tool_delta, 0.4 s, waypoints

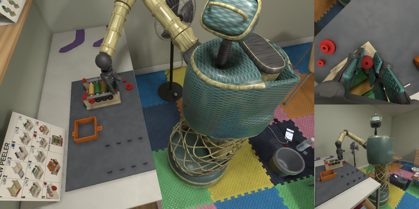R -311 873 767, 1 100 0, -66 1 -75, 22. Base. Camera 1012, -3 81 59, 100 4 0

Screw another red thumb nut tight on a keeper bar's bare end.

R500501506500500500491 B500500500
